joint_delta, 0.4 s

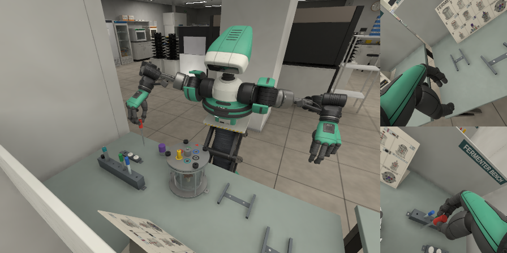R joints 143 64 -113 114 80 -79 61, 518 -261 332, 2 -1 -100, 98 -21 2, 9, tips 14 34 124, 24 58 125, 6 59 126, -11 43 56, -22 42 51. L joints 120 122 -87 132 89 -76 11, 340 440 263, 0 0 -100, -100 -1 0, 46, tips 15 -16 124, 24 -77 125, 6 -77 125, -10 -40 66, -22 -39 60. Torso joints 216. Base. Camera 1019 253 703, -76 -40 -51, -46 89 -1

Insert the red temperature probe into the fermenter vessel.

R526308549481576381754491t501518494i498493497m500489495r500500500l501500500 L500501500500500500500499t500500500i500500500r500500500l500500500 B500500500
